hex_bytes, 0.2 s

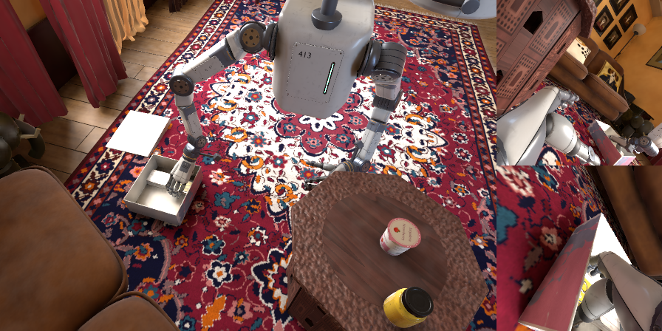R -247 1045 689, -28 96 6, -29 -3 -96, 90, tips 15 -6 125, 21 99 125, 4 99 126, -13 99 121, -28 97 106. L 245 866 638, -98 9 18, 20 23 95, 96, tips 15 12 123, 21 -106 124, 4 -106 125, -13 -107 122, -28 -104 102. Camera 1072, 2 79 61, 100 -3 0

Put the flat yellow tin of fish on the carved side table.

80080080080080080016C7FF82D7FD8007DB8008007DF8008007D28007FF7C0813800800800800800800000800800800800800800800800800800800800800800800
